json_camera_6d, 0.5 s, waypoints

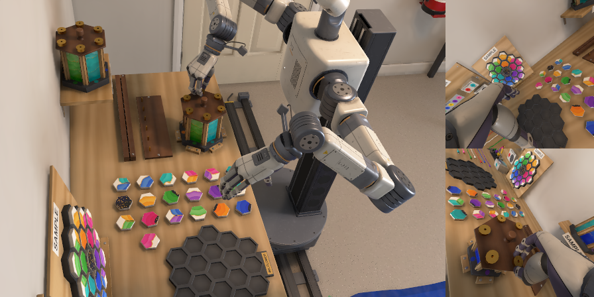R -73 -201 1569, -10 67 74, -63 53 -57, 15, tips 9 31 124, 24 60 125, 5 62 125, -10 40 58, -21 40 52. L 59 91 1130, -11 66 74, 97 -8 22, 96, tips 15 12 123, 21 -106 124, 4 -106 125, -13 -107 122, -28 -104 102. Base. Camera 1197, 11 -66 -74
{"right": {"position": [-0.073, -0.201, 1.569], "rotation": [0.770, 0.523, -0.365, -0.630, 0.529, -0.569], "gripper": 0.015, "thumb": [0.009, 0.031, 0.124], "index": [0.024, 0.060, 0.125], "middle": [0.005, 0.062, 0.125], "ring": [-0.010, 0.040, 0.058], "little": [-0.021, 0.040, 0.052]}, "left": {"position": [0.059, 0.091, 1.130], "rotation": [-0.205, -0.743, 0.637, 0.973, -0.083, 0.216], "gripper": 0.096, "thumb": [0.015, 0.012, 0.123], "index": [0.021, -0.106, 0.124], "middle": [0.004, -0.106, 0.125], "ring": [-0.013, -0.107, 0.122], "little": [-0.028, -0.104, 0.102]}, "base": [0.000, 0.000, 0.000]}

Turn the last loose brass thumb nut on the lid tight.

{"right": {"position": [-0.074, -0.202, 1.569], "rotation": [0.618, 0.631, -0.470, -0.779, 0.407, -0.477], "gripper": 0.000, "thumb": [0.022, 0.061, 0.111], "index": [0.022, 0.046, 0.120], "middle": [0.005, 0.049, 0.119], "ring": [-0.010, 0.042, 0.056], "little": [-0.021, 0.041, 0.051]}, "left": {"position": [0.058, 0.090, 1.130], "rotation": [-0.205, -0.743, 0.637, 0.973, -0.083, 0.216], "gripper": 0.096, "thumb": [0.015, 0.012, 0.123], "index": [0.021, -0.106, 0.124], "middle": [0.004, -0.106, 0.125], "ring": [-0.013, -0.107, 0.122], "little": [-0.028, -0.104, 0.102]}, "base": [0.000, 0.000, 0.000]}
